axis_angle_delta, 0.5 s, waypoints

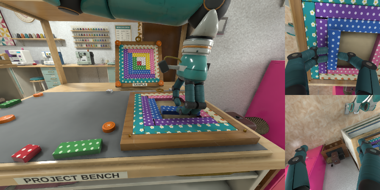R 294 -419 335, 0 0 -100, 0 100 0, 126, tips 0 -75 146, 12 74 147, -12 74 147. L 451 -3 51, -3 8 -100, 93 35 0, 21, tips 0 20 129, 12 -18 131, -12 -18 131. Base. Head 18 22. Camera 188 28 194, 88 28 -37, 30 -95 0

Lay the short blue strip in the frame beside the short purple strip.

right position: 0.0 0.0 0.0; index: 0.0 0.0 0.0
left position: 0.2 -0.8 -0.9; rotation: -0.95 -0.29 0.08 2.3; gripper: 0.6; thumb: 0.0 -0.6 -0.3; index: 0.0 0.5 -0.2; middle: 0.0 0.4 -0.2
base: 0.0 0.0 0.0
